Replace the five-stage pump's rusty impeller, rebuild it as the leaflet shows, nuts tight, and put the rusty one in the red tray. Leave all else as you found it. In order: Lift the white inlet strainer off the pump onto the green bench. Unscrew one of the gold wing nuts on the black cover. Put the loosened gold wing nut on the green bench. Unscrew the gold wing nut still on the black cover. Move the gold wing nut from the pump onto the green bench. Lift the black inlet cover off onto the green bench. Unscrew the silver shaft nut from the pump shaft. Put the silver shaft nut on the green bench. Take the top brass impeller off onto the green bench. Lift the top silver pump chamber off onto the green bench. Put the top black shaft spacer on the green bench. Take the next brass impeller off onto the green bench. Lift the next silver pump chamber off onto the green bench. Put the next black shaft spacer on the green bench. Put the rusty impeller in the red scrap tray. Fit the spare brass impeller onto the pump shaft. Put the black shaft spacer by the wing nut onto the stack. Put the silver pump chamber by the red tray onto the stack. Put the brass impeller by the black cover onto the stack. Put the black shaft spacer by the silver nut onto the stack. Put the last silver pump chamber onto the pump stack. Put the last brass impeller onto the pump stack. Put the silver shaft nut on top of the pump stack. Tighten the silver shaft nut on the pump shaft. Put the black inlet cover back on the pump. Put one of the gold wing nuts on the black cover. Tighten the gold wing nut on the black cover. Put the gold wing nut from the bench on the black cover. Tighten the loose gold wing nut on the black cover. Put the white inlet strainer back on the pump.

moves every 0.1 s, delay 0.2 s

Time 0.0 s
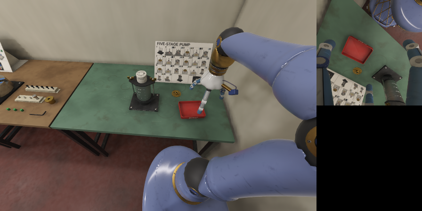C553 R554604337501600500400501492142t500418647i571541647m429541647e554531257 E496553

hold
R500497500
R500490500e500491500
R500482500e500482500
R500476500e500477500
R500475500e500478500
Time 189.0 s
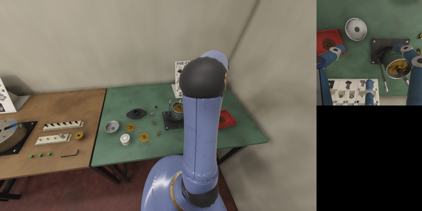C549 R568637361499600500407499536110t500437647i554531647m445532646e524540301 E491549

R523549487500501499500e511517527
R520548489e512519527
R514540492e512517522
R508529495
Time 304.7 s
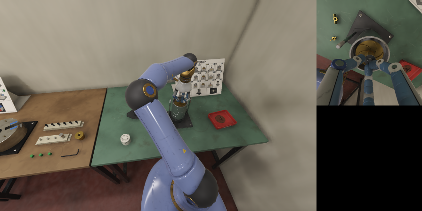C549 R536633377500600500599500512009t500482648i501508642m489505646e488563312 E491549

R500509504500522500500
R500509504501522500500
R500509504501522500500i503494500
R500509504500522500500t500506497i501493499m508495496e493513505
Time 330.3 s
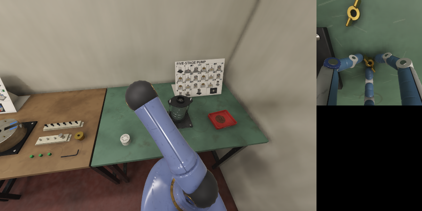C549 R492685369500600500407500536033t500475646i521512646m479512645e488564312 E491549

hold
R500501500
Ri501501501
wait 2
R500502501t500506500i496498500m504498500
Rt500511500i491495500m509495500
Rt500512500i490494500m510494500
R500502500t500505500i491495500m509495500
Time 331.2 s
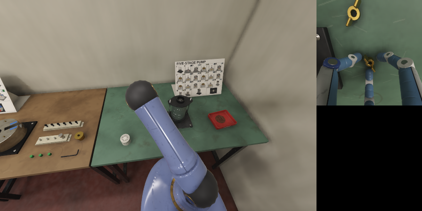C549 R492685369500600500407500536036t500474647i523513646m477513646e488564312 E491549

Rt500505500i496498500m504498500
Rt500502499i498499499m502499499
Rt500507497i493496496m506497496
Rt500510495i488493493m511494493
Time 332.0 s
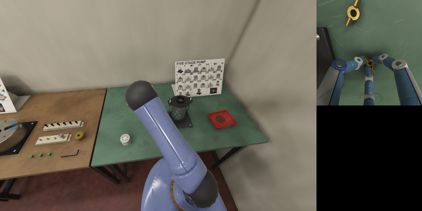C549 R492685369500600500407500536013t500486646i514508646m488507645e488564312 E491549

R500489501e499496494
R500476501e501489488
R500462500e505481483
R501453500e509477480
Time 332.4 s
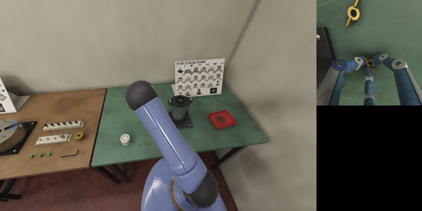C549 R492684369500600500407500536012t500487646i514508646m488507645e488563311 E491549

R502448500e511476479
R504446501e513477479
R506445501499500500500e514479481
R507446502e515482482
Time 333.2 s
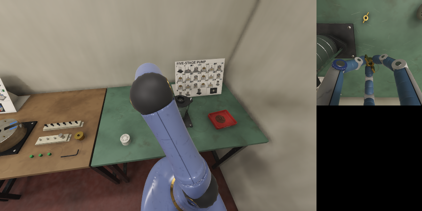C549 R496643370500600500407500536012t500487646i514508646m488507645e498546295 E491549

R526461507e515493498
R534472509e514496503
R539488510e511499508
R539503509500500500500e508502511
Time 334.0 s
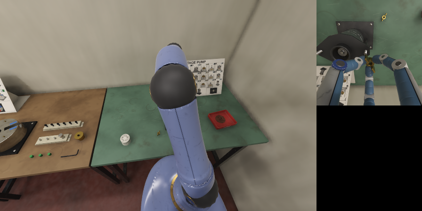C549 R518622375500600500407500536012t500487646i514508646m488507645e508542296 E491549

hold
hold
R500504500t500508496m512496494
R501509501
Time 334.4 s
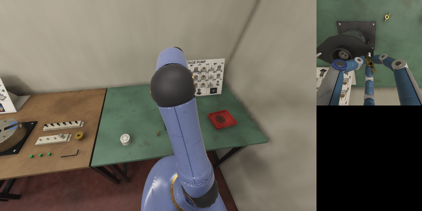C549 R519626375500600500407500536012t500487646i514508646m488507645e508542297 E491549

R502510501
R501508500
R500507500
R500507500i486492492
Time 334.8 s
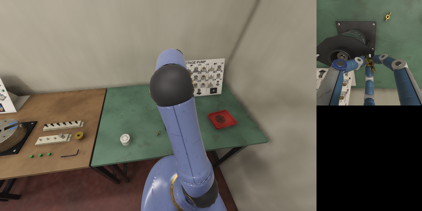C549 R520629375500600500407500536012t500487645i514508646m488507645e508543298 E491549

R500505500
hold
hold
hold
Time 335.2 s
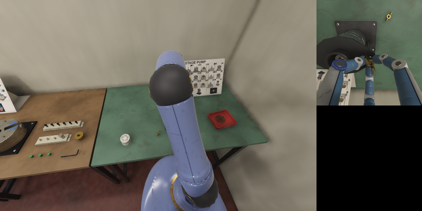C549 R520631375500600500407500536012t500487646i514508646m488507645e507543299 E491549

R500500500t500504498i493496496m506498497
R500501500t500501500i499500500m501500500
Rt500499500i501500500m499501500
Rt500499500i501501500m499501500
Rt500498500i502501500m498501500
R500499500t500497500i502501500m498502500
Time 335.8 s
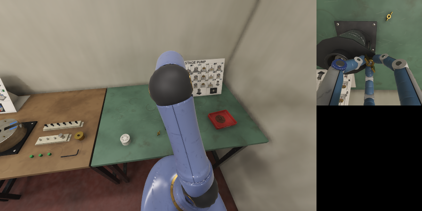C549 R520632375500600500407500536016t500485646i515508646m487508646e507543299 E491549

R500492500t500489500i507504500m492505500
R500484499t500484500i512507500m487507501
R501482496t500482500i515509500m484509501
R503485492t500482500i517510500m483510500
R506492487t500483500i517510500m483510500
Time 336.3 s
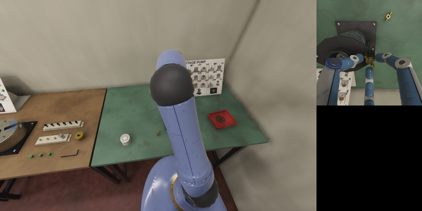C549 R520628375500600500407500536039t500472646i524513646m477513646e509542297 E491549

R507497483t500482500i517510500m483510500
R507500482t500482500i516510500m483509500e507492485
R507501482t500482500i516510500m484509500e507493485
R507501481t500483500i516509500m484509500e509493485
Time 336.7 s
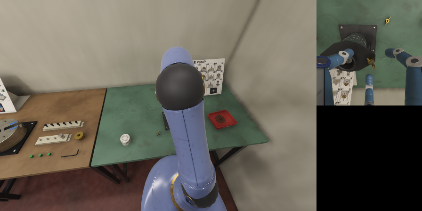C549 R522625369500600500407500536085t500449646i544525647m457525647e512538291 E491549

R507502482i510506500
R505505486
R504509491
R502512496
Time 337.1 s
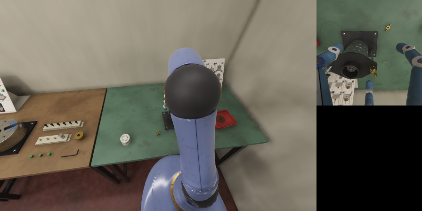C549 R525625362500600500407500536122t500431647i560535647m440534647e515536286 E491549

R501512499
R500512500
R500511500
hold
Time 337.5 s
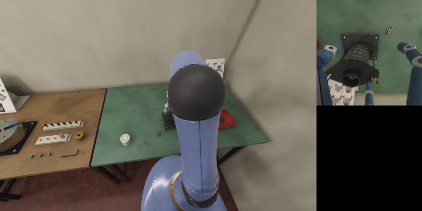C549 R526630360500600500407500536125t500429647i561536647m439535647e515536286 E491549

R500502500
hold
hold
R502500495
R503500490
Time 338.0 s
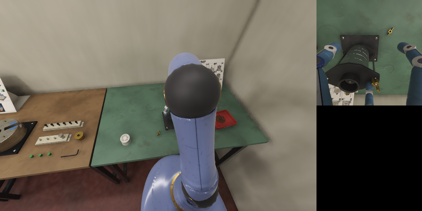C549 R526633360500600500407500536125t500429647i561536647m438535647e515536287 E491549

R502500488
R500500488
R496499488
R493499488
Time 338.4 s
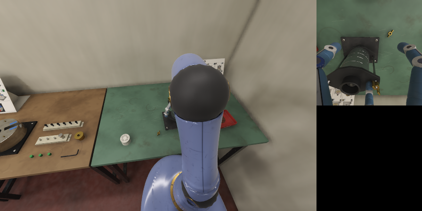C549 R526633357500600500407500536125t500429647i561536647m438535647e517535284 E491549

R487499491m503500500
R483500494
R481500501m505502501
R483500508m505503501
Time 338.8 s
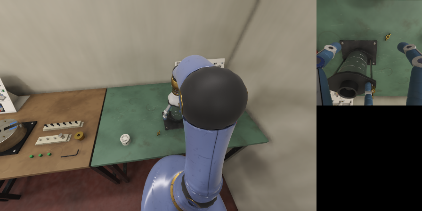C549 R523633353500600500407500537127t500429647i561536647m435534646e520533280 E491549

R487500515m504504500
R493500518m502505499
R502501518m499505499e484508516
R509501517m497504499
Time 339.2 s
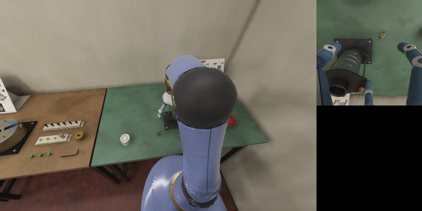C549 R517633356501600500407500537123t500429647i561536647m442534647e515535283 E491549

R515500513m495502499
R518500507m495501499
R519500498m495501499
R517500492m495500499
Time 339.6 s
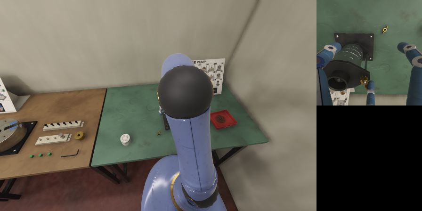C549 R520633362500600500407500536124t500429647i561536647m443539647e512537287 E491549

R513499486m495496500
R507499482m497493501
R500499481m500491502
R493500482m504491502
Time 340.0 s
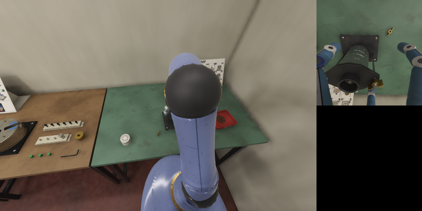C549 R526633358500600500407500535131t500429647i561536647m434543645e517535284 E491549

R486500486m507492502
R482500492m510494502
R481500500m509496502
R482500507m507498502
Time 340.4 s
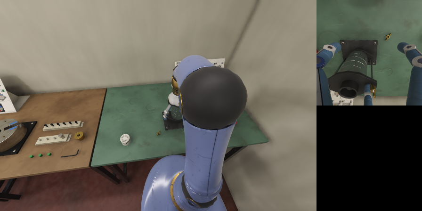C549 R524633353500600500407500536129t500429646i561536647m431534645e520533280 E491549

R486500514m505501501
R492500518m502504501
R500500519m500507500
R507501518m497508499e487507516
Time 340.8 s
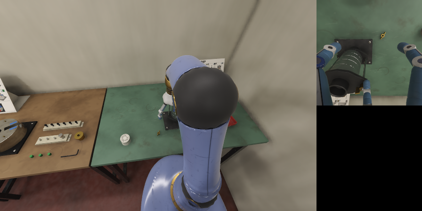C549 R517633356501600500407500537121t500429647i561536647m442526648e515535283 E491549

R514501514m496509499e492506513
R518500508m494507498e499503508
R520499499m493504498
R519500493m494503498
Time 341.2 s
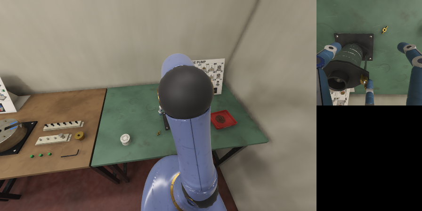C549 R519633361500600500407500536122t500429647i561536647m445535648e512537287 E491549

R514500487m494498499
R508499482m497495500
R500499480m499492501
R494500481m504492502
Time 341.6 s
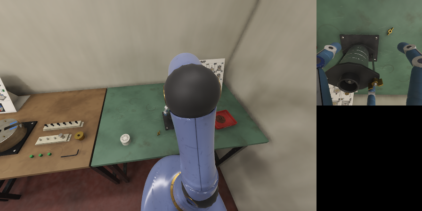C549 R526633358500600500407500535131t500429647i561536647m435544644e517535284 E491549

R487500486m507493503
R482500492m510494503
R480500499m511496503
R481500506m509498502
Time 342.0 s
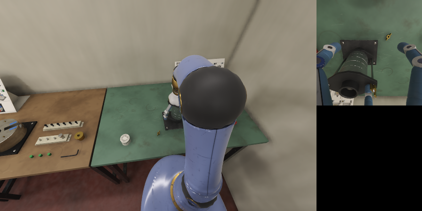C549 R523633352500600500407500537129t500429646i561536647m432534645e520533279 E491549

R485500512m506501501
R491500517m503504500
R499500519m500506500
R506500518m497508499
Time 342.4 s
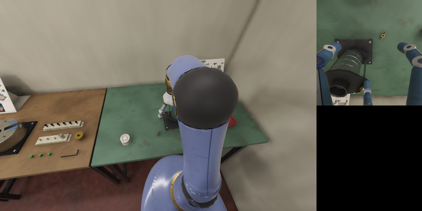C549 R517633356501600500407500537120t500429647i561536647m443528648e515535283 E491549

R513500514m495508499
R518500508m493506498e497503509
R519500500m492503498
R518500494m492502498
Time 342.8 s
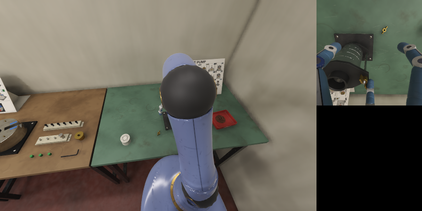C549 R520633362500600500407500536122t500429647i561536647m446537648e513537288 E491549

R514500487
R509499483m497497500
R502499481m500494501
R495500481m504491503
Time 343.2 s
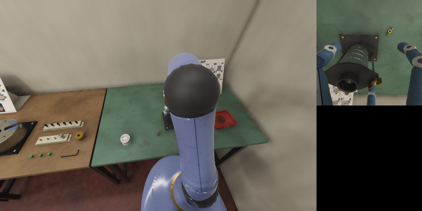C549 R526633359500600500406500535130t500429647i561536647m437544645e515536286 E491549

R487500484m507490503
R482500490m510491504
R480500498m511494503
R481500505m509496502
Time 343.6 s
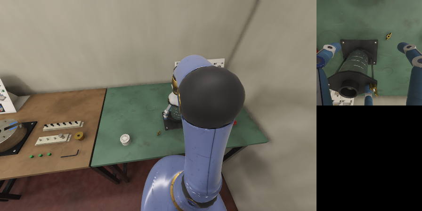C549 R524633353500600501407500537131t500429646i561536647m430536644e520534280 E491549

R485500511m507500501
R490500516m504503500
R498500519m501506500
R505501518m497508499
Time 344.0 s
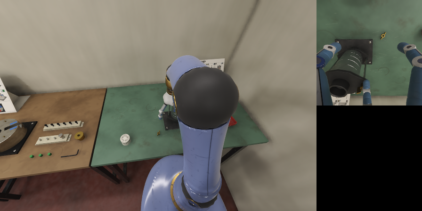C549 R518633355501600500407500537121t500429647i561536647m441526648e517534281 E491549

R512501515m495510499
R517500509m492509498
R519500502m490506498e501501504
R519500495m491504498e504499498
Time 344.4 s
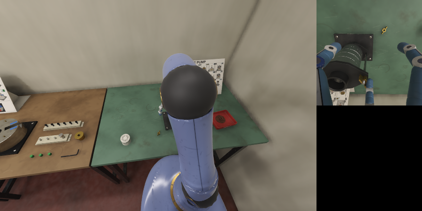C549 R519633361500600500407500536120t500429647i561536647m447534648e513537287 E491549

R515500488
R511500483m496498500
R503499481m499495501
R496499481m504492502
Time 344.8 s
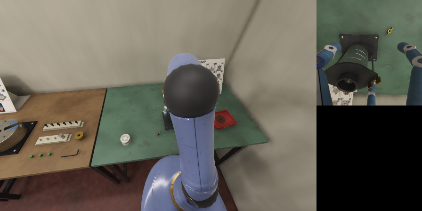C549 R526633359500600500406500535131t500429647i561536647m435546644e517535285 E491549

R488500485m508489503
R484500490m512490504
R488500495m514493504
R494500497m514499503
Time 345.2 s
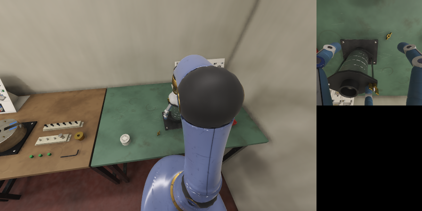C549 R524633353500600501407500537131t500429646i561536647m428534644e520533280 E491549

Rm511502502
Rm508504501
Rm505503501
R498500500m503505500
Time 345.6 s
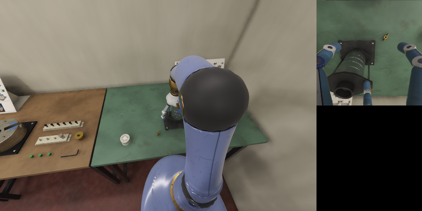C549 R522633352500600500407500537123t500429647i561536647m439529647e520533279 E491549

Rm501507500
R499500500t500503500i498499500m504504499
R502496500t500509500i494496500m507499499
R504491500t500513500i490494500m509497499
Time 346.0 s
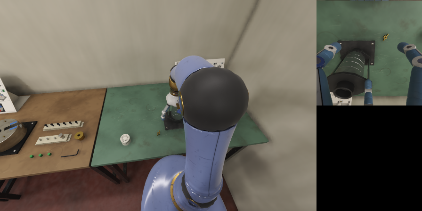C549 R522633352500600500407500537121t500429647i561536647m443530648e520533279 E491549

R504486500t500511500i490494500m509494500
R501482500t500507500i490494500m510494500
R495480500t500504500i490494500m510494500
R488482500t500505500i490494500m510494500
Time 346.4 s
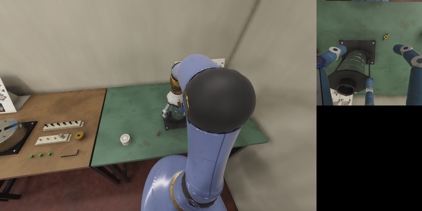C549 R523630352500600500407500536100t500442647i552530647m452528647e522533278 E491549

R477489500499500501500t500506500i490494500m510494500
R468498501t500508500i490494500m510494500
R467515500t500509500i489494500m511494500
R472532498t500512500i489494500m510494500
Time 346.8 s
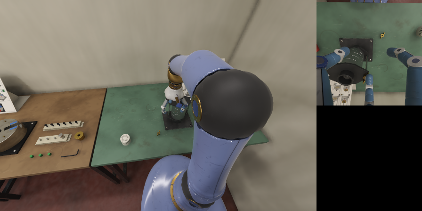C549 R518623352500600500407500536078t500448647i541523647m463521647e524532276 E491549

R479545495500500500500t500512500i489494500m505497500e473507511
R485552493t500512500i495497500m504497500e471509513
R490555493t500512500i495497500e472512516
R494555493t500511497i485491494m515491494e474514519
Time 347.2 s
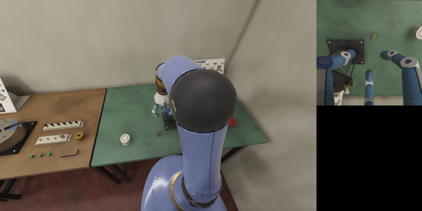C549 R506634352500600499407500536051t500461647i528516647m475515647e515534280 E491549

R495555493501500500500t500501500i498499500m501500500
R495552494t500504499i495497498m504498498
R497543496t500500501i506503502m494504502
R500532498
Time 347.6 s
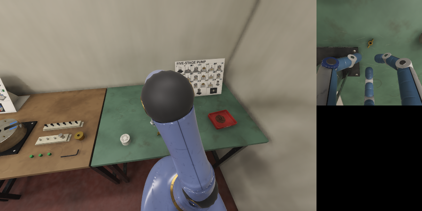C549 R502657349500600499407500536028t500474645i518510644m483510644e503540288 E491549

R501517499t500499501
Rm498501501
hold
hold
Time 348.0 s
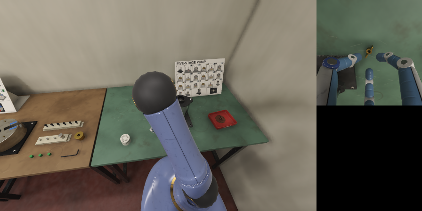C549 R501671348500600500407500536036t500473646i523513646m478513646e498546296 E491549

R500509500
R500518499
R500525500
R500527499500501500500
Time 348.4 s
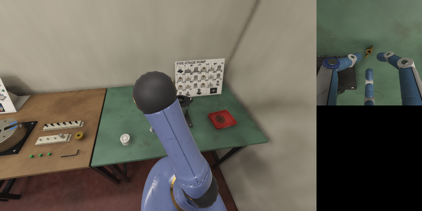C549 R501672348500600500407500536037t500473647i523513646m477513647e498546297 E491549

R500524499e492513516
R500517500
R500509500
hold
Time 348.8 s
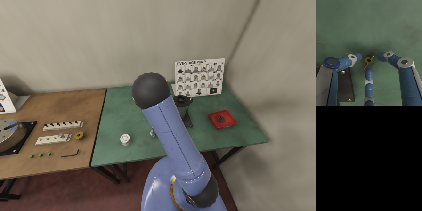C549 R501683347500600499407500537037t500473647i523513646m477513647e495552304 E491549

hold
hold
Rt500505500i496498500m504497500
Rt500511500i491495500m509494500
Rt500512500i490495500m510494500
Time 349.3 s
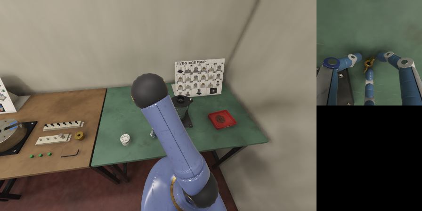C549 R501685348500600500407500537037t500474647i523513646m477514646e495553305 E491549

Rt500505500i495497500m505497500
Rt500505498i494496497m507496497
Rt500508496i490494495m511494494
Rt500511495i488493493m513492493
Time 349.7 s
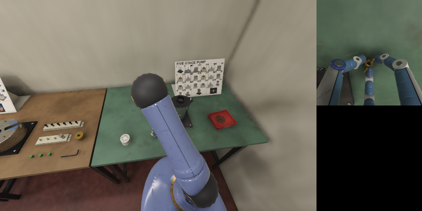C549 R501685348500600500407500537018t500484647i515509647m485509647e495553305 E491549

Ri491494495m510493494
Rm509492495
hold
hold
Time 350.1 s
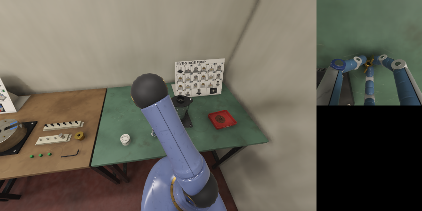C549 R501685347500600500407500537013t500485646i512507645m488508645e495553305 E491549

R499489500
R499476500
R500462500
R500453500
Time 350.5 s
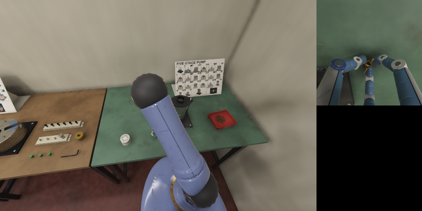C549 R501684347500600500407500536013t500485646i512507645m488508645e495552304 E491549

R499448500t500510495m509491494
R500446501
R503446502e521482471
R506447505i493494496m509491494e523485475
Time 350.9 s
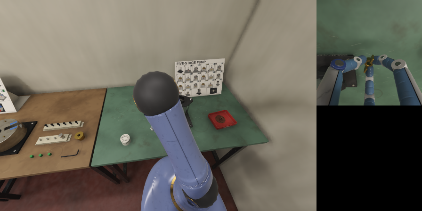C549 R501666347500600500407499537013t500485646i512507645m488508645e500543292 E491549

R512450508e524488482
R519452513e524491489
R524454516e520493494
R526455517e515496497
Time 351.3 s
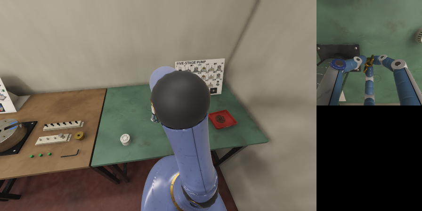C549 R504644349500600500407500537013t500485646i512507645m488507645e511536281 E491549

R528457518500499500500t500511495m508490494
R531459520
R533463522
R536467523i494494497
